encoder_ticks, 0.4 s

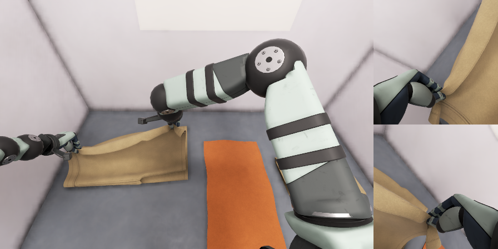R joints 121 8 48 94 59 8 11, 573 -101 1012, 0 0 -100, 95 -31 0, 0, tips 12 32 104, 18 42 106, 4 43 105, -10 39 103. L joints 115 35 25 86 7 0 -52, 620 262 941, 5 -2 -100, -95 32 -6, 0, tips 14 -31 104, 18 -43 106, 4 -41 104, -11 -38 102. Torso joints 794. Base. Head -17 49. Camera 131 -21 1524, 63 -20 -75, -29 -96 0
3425,2142,2600,3120,2723,2141,2174,0,12,32,104,18,42,106,4,43,105,-10,39,103,3361,2444,2332,3022,2133,2045,1459,0,14,-31,104,18,-43,106,4,-41,104,-11,-38,102,794,0,0,2048,1853,2602

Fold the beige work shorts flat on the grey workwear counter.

3435,2119,2621,3170,2753,2148,2239,0,19,72,78,15,16,90,5,30,98,-10,39,103,3398,2492,2300,3085,2122,2065,1428,0,19,-71,78,15,-17,91,4,-30,98,-10,-39,102,794,21,-15,2048,1852,2603
